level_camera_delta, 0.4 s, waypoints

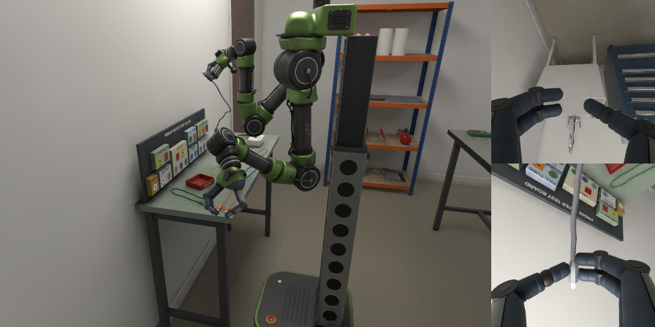R -186 177 1514, -74 67 -2, 26 26 -93, 6, tips 0 -12 127, 12 11 130, -12 11 130. L -76 493 808, -28 80 -53, 89 1 -45, 26, tips 0 22 130, 12 -21 131, -12 -21 131. Base. Camera 1544, 0 37 93, 100 0 0

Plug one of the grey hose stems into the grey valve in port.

R496504500500500498494t500510493i500492495m500490494 L500500500500500500501t500500500i500500500m500500500 B500500500
